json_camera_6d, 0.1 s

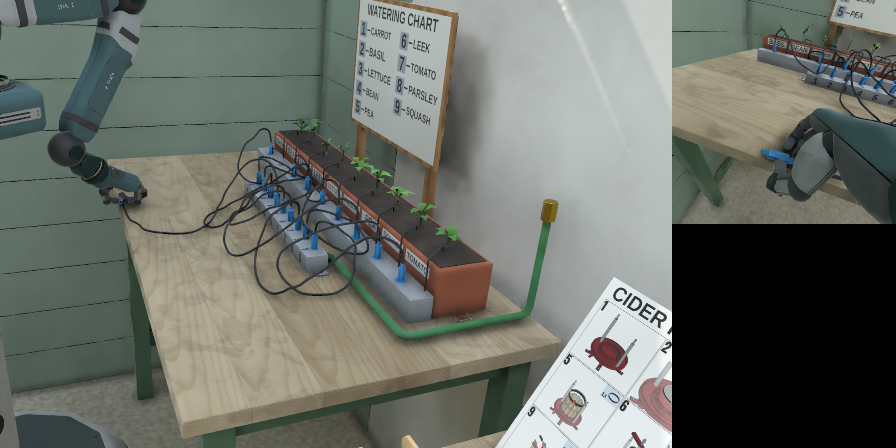R -521 -49 1585, -24 62 75, 94 -4 33, 10, tips 17 29 107, 18 65 108, 7 44 75. Base. Camera 1427, 6 -92 -39
{"arm": {"position": [-0.521, -0.049, 1.585], "rotation": [-0.230, -0.787, 0.573, 0.944, -0.038, 0.327], "gripper": 0.010, "thumb": [0.017, 0.029, 0.107], "index": [0.018, 0.065, 0.108], "middle": [0.007, 0.044, 0.075]}, "base": [0.000, 0.000, 0.000]}

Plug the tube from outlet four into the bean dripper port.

{"arm": {"position": [-0.508, -0.050, 1.589], "rotation": [-0.208, -0.788, 0.579, 0.952, -0.028, 0.304], "gripper": 0.010, "thumb": [0.017, 0.028, 0.107], "index": [0.017, 0.065, 0.108], "middle": [0.007, 0.043, 0.075]}, "base": [0.000, 0.000, 0.000]}
